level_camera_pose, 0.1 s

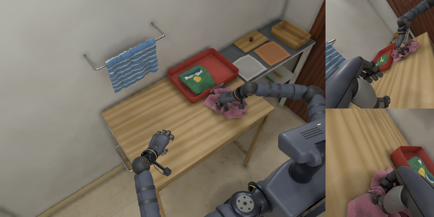R 247 1253 873, 0 100 0, -95 0 32, 6, tips 14 41 122, 15 63 125, 3 61 125, -13 58 123, -28 58 110. L -61 1087 573, 23 88 41, -43 47 -77, 44, tips 15 -17 124, 21 -76 125, 4 -76 126, -13 -77 122, -28 -79 109. Base. Camera 2099, -7 81 58, 100 8 0
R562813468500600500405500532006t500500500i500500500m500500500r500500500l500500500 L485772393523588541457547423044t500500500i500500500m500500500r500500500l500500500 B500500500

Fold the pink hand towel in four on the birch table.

R561811468499600500405499531000t506534480i505475490m501488495r500498499 L485772393523588541458547422044m500501500l500501500
